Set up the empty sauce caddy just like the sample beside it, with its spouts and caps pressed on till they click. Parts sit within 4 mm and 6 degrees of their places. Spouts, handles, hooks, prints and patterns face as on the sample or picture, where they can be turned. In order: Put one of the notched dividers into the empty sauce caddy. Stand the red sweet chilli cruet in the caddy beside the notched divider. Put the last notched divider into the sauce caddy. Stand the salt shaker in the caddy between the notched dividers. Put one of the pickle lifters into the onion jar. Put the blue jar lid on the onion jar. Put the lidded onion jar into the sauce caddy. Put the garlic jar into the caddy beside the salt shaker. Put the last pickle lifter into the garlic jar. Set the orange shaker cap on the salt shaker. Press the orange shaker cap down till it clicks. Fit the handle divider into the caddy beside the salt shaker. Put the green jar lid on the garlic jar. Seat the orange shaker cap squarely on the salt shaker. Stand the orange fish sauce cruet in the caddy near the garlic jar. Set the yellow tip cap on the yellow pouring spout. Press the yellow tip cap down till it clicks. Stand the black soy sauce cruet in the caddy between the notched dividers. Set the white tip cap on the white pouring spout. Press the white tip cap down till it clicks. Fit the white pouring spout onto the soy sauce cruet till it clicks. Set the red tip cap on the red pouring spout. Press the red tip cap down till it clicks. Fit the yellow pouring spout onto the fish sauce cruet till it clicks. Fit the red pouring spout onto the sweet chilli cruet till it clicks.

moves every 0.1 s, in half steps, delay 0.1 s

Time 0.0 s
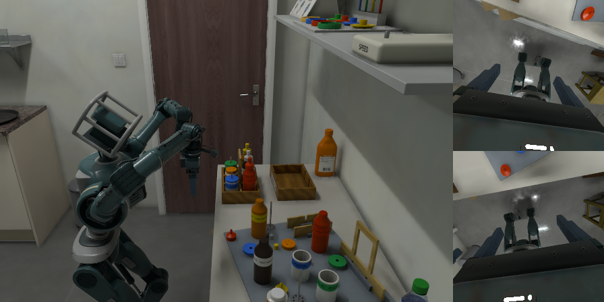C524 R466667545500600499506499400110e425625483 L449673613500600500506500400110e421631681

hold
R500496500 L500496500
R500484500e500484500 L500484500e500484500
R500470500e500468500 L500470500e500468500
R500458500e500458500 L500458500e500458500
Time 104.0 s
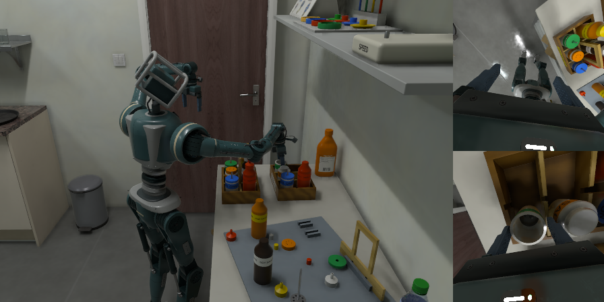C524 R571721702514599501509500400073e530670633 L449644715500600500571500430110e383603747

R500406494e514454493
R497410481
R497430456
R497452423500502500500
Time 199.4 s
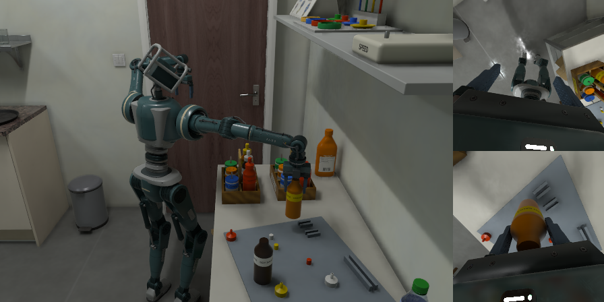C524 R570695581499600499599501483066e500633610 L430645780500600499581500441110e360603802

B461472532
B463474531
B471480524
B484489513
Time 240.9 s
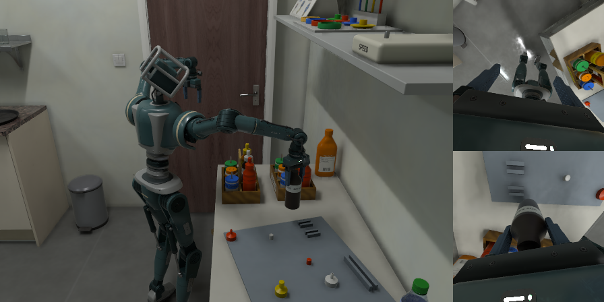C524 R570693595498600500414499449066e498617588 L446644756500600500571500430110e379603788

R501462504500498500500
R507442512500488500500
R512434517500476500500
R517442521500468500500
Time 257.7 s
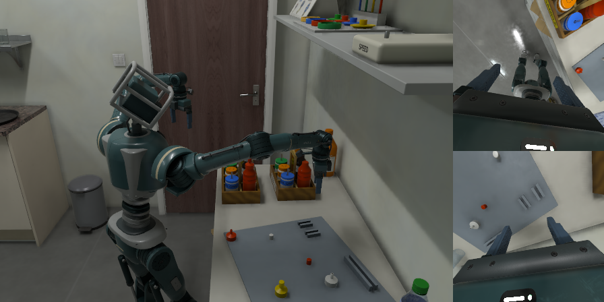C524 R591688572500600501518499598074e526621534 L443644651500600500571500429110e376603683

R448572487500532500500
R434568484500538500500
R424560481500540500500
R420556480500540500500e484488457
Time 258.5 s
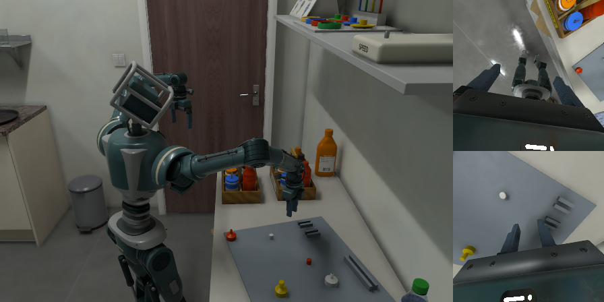C524 R560716565501600500567500574036e521619515 L443644651500600500571500429110e376603683

R430564485500534500500
R441566488500526502500
R463558493500516502500e511508521
R483542496
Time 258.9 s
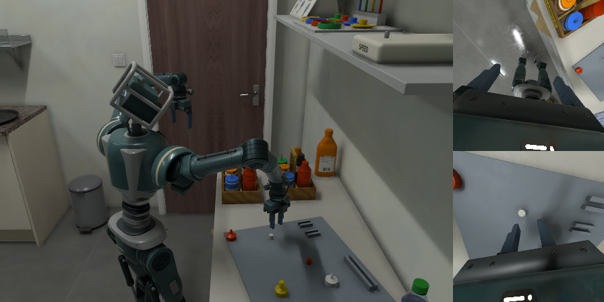C524 R546730562500600500582500557036e522620517 L443644651500600500571500429110e376603683

R494520499
R500506500500500500500
hold
hold
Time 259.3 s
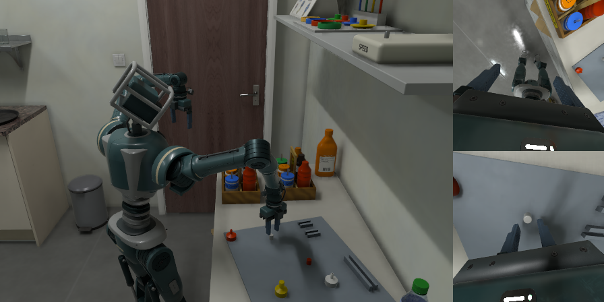C524 R544734561500600500583500556036e523621518 L443644651500600500571500429110e376603683

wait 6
R500498498
hold
R498500500
hold
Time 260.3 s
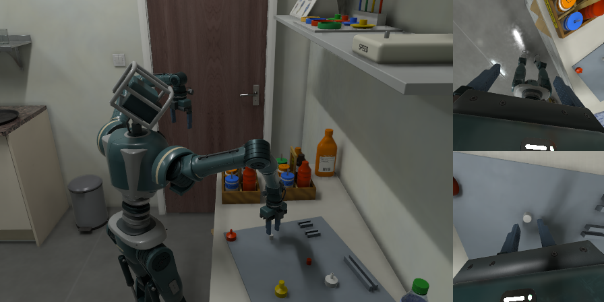C524 R545733561500600500583500556036e523621518 L443644651500600500571500429110e376603683

R500502502
R497512505
R492524508502500500500
R494532507
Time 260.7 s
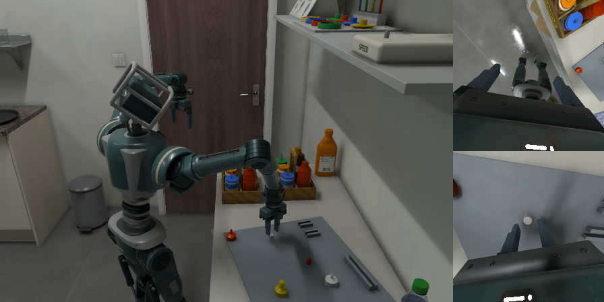C524 R544735562500600500583500556036e523621519 L443644651500600500571500429110e376603683

R498534501
R500524500
R500514500
hold
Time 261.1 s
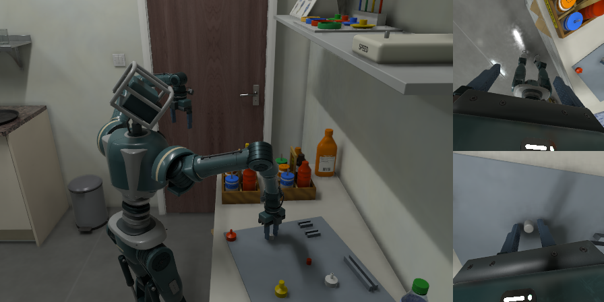C524 R543741562500600501583500556036e525625522 L443644651500600500571500429110e376603683

hold
hold
R500500500500500500464
hold
hold
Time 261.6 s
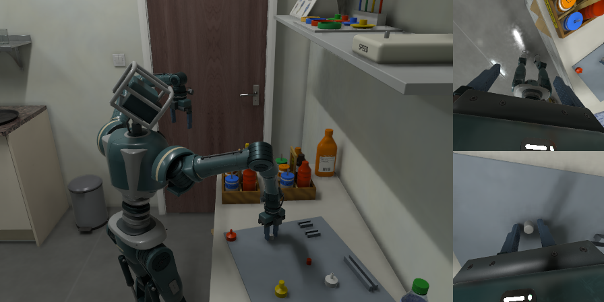C524 R543741562500600501583500556032e525625522 L443644651500600500571500429110e376603683

hold
hold
hold
R500492500
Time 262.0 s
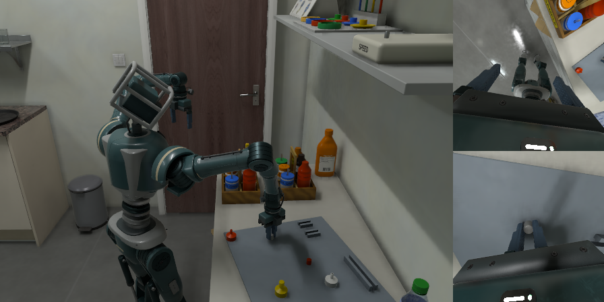C524 R543741562500600501583500556018e525625522 L443644651500600500571500429110e376603683

R500478498
R512464484
R528452462e478484449
R546454439e472490438
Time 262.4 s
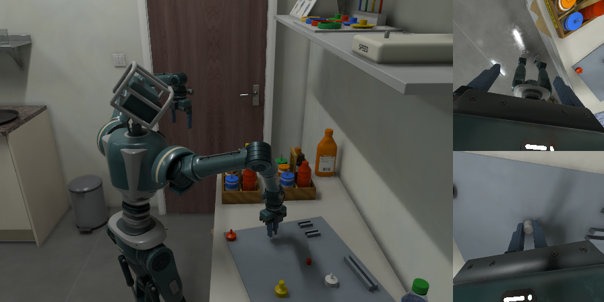C524 R546734559500600501583500556018e522622515 L443644651500600500571500429110e376603683

R558468424
R562480414
R565488411498502500500e482520454
R567490412e487518468
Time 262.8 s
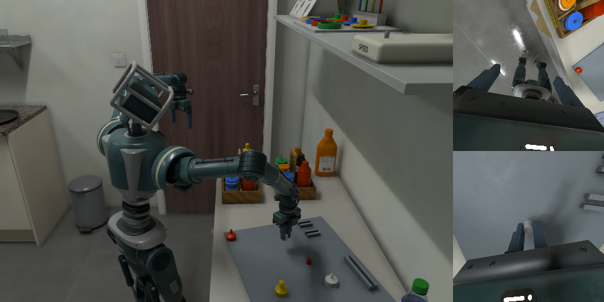C524 R557730544499600501583500556018e518624504 L443644651500600500571500429110e376603683

R567490412e490522473
R565490411e494528476
R565492413e498536481
R567492413e499540485
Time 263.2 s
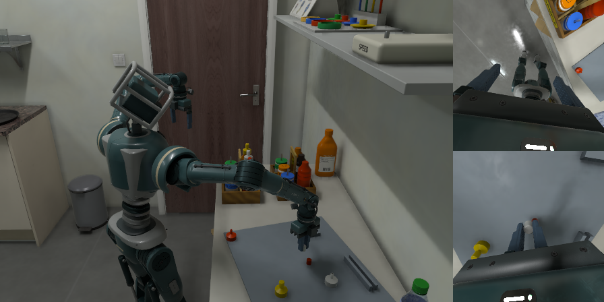C524 R571728525500600501583500556018e515630497 L443644651500600500571500429110e376603683

R568492416e507546496
R562494423e514538510
R552498432498498500500e523518530
R545500443e530508545
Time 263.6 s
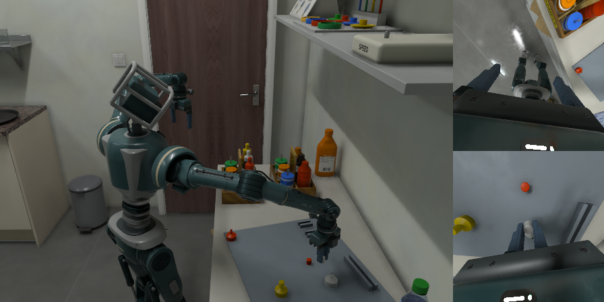C524 R585726506499600500583500555018e517639496 L443644651500600500571500429110e376603683

R536506464500498498500e528510544
R524512477e518518529
R513510489
hold
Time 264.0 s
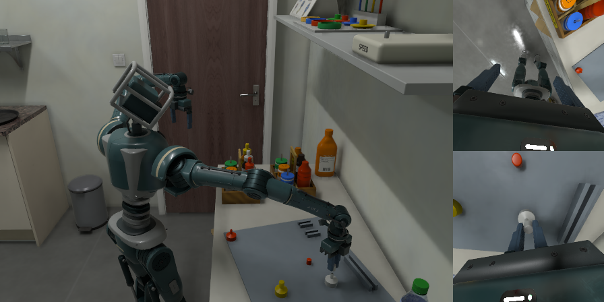C524 R591728498500600500583500556018e523642505 L443644651500600500571500429110e376602683

hold
hold
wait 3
R493508494
R490516491500500502500
